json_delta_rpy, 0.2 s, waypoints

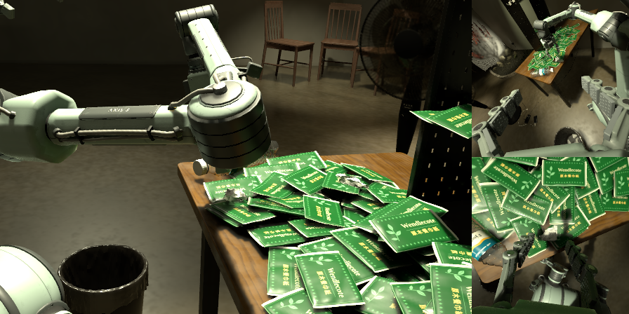R 383 -418 844, 2 -30 -95, -98 -20 4, 67. L 400 71 1069, 4 -90 -44, -97 7 -24, 116. Camera -359 -824 1161, 83 44 -35, 48 -87 6

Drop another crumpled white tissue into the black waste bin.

{"right": {"position": {"x": 2.4, "y": -8.1, "z": -30.5}, "rotation": {"roll": -0.2, "pitch": 1.9, "yaw": -0.9}}, "left": {"position": {"x": -0.1, "y": 0.0, "z": 0.1}}}
